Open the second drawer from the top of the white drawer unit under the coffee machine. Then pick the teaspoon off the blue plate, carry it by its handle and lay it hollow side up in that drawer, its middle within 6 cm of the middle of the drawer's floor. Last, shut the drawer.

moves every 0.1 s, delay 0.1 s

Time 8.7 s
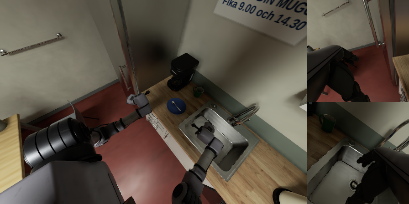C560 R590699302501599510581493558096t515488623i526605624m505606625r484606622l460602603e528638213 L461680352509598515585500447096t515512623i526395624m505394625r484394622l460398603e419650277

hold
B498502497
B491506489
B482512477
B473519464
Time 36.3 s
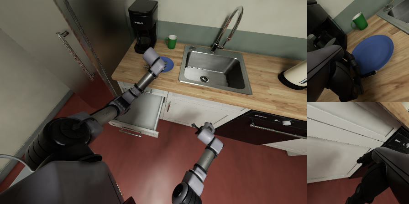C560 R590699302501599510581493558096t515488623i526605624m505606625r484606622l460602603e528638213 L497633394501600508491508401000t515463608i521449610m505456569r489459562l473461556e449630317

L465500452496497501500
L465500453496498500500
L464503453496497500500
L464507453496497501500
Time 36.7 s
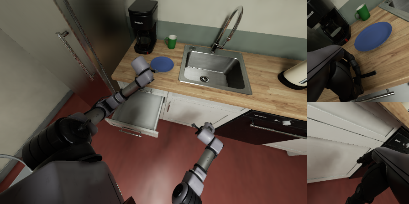C560 R590699302501599510581493558096t515488623i526605624m505606625r484606622l460602603e528638213 L483634375501600505495505400000t515463608i521449610m505456569r489459562l473461556e425632314

L470520459496497501500
L479537471497497500500
L488551483497496500500
L496558493498496500500
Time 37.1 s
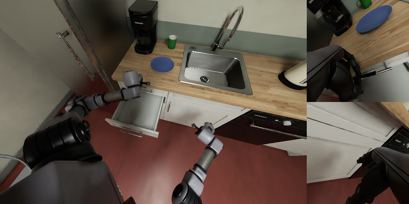C560 R589699302501599510581493558096t515488623i526605624m505606625r484606622l460602603e528638213 L471647360500600501500501400000t515463608i521449610m505456569r489459562l473461556e397625307

L501560499499496500500
L501559501500497500500
L499560502501497500500
L499560502501497500500
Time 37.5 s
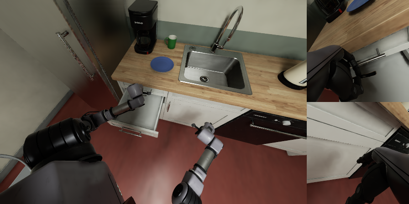C560 R590699302501599510581493558096t515488623i526605624m505606625r484606622l460602603e528638213 L471668360500600500505500400000t515463608i521449610m505456569r489459562l473461556e404639293

L500561502501497500500
L501560503501497500500
L501557504501497500500
L502555507501497500500
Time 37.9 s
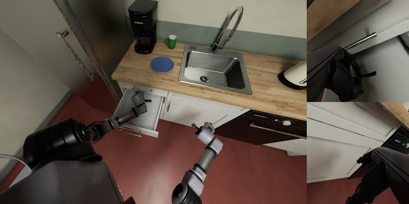C560 R590699302502599510581493558096t515488623i526605624m505606625r484606622l460602603e528638213 L471695361500600500509500400000t515463608i521449610m505456569r489459562l473461556e414648279

L503551511
L504544515
L503538515
L502530510
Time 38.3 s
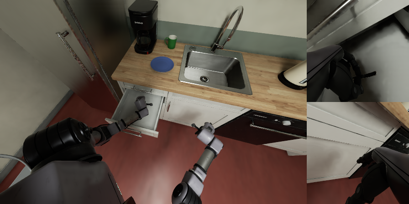C560 R590699302502599510581493558096t515488623i526605624m505606625r484606622l460602603e528638213 L473715365500600500511500401000t515463608i521449610m505456569r489459562l473461556e423650279

L501522505
L500518502500500500500
L500515501
L500513501t501496498i500505497r500500499
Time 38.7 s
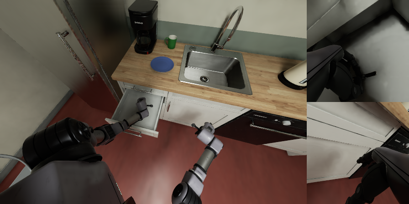C560 R590699302502599510581493558096t515488623i526605624m505606625r484606622l460602603e528638213 L473723367500600500511500401000t515463608i521449610m505456569r489459562l473461556e427651280

L501510500
hold
L500502500
hold
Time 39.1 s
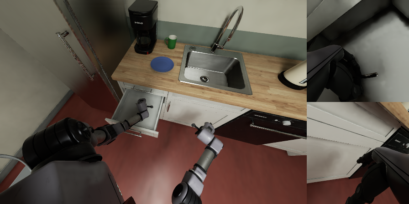C560 R590699302501599510581493558096t515488623i526605624m505606625r484606622l460602603e528638213 L473725367500600500511500401000t515463608i521449610m505456569r489459561l473461556e429651280

hold
L500500499t501498500i500502499
L500500498t500499500i500500501
L500500497t500501500i500499500
L500501497
L500501497t500502500i500498500
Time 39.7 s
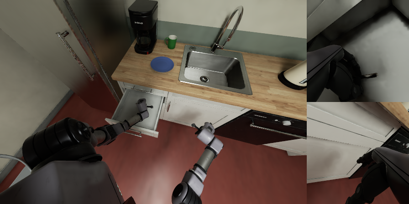C560 R590699302501599510581493558096t515488623i526605624m505606625r484606622l460602603e528638213 L473725366500600500511500401000t515463608i521449610m505456569r489459561l473461556e428651279

L500500497t500502500i500498500
L500500497t500506500i500494500
L500498497t500509501i501489500m500500503r500501503l500501502
L500490498t500509501i501488500m500500504r500501504l500501503
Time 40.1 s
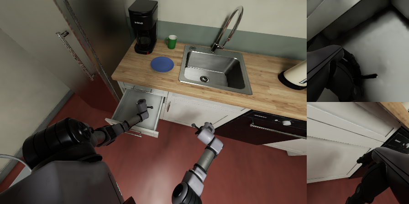C560 R590699302501599510581493558096t515488623i526605624m505606625r484606622l460602603e528638213 L473725365500600500511500401000t515466608i521446610m505456569r489459561l473461556e428651279

L500481498501500500500t501505500m500500504
L497471491504501500500r500500502l500500502
L494465480508503500500t500499500
L491461468511504501500m500500501r500500501
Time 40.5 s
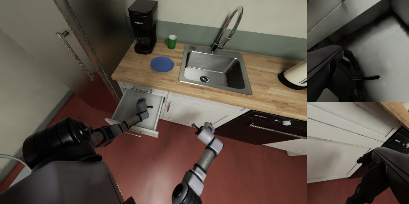C560 R590699302501599510581493558096t515488623i526605624m505606625r484606622l460602603e528638213 L473718363500600503511503401014t516474608i523434610m505457573r489460565l473462559e424651276

L489461462514505501500
L488460459515505501500t500499500
L487462458515506500500
L486465455515506500500
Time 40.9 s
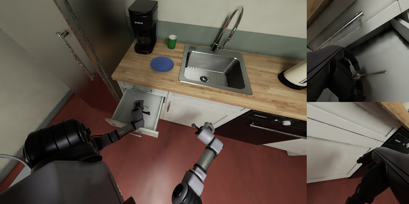C560 R590699302501599510581493558096t515488623i526605624m505606625r484606622l460602603e528638213 L468700348500597523503523403013t515473609i523434610m505457574r489460566l473462559e407649256

L484471451515506500500
L482480448514507499500
L480488446513507499500
L478495445512507499500
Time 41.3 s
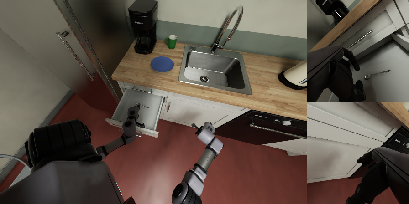C560 R590699302501599510581493558096t515488623i526605624m505606625r484606622l460602603e528638213 L463689331502591541496541409013t515473609i523434610m505457574r489460566l473462559e398642238

L479501446511507499500
L480509446510507498500
L481517447509506498500
L483528450508504498500
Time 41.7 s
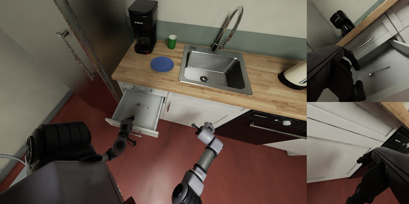C560 R590699302501599510581493558096t515488623i526605624m505606625r484606622l460602603e528638213 L453689307507582556488557419013t515473609i523434610m505457574r489460566l473462559e386626219

L487537455507503498500
L490545461506502498500
L492549469505501499500
L495553480503501499500
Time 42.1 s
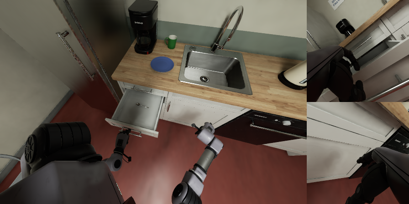C560 R590699302501599510581493558096t515488623i526605624m505606625r484606622l460602603e528638213 L448703290511576565487565425013t515473609i523434610m505457574r489460566l473462559e390627216

L498551490
L500541497
L500529500
L500515500
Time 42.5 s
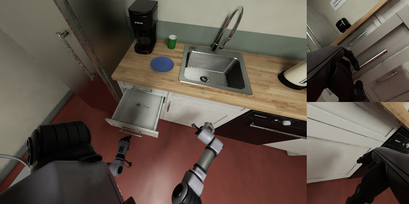C560 R590699302502599510581493558096t515488623i526605624m505606625r484606622l460602603e528638213 L447720286512574566487568427013t515473609i523434610m505457574r489460566l473462559e396635222

hold
hold
hold
L503500507
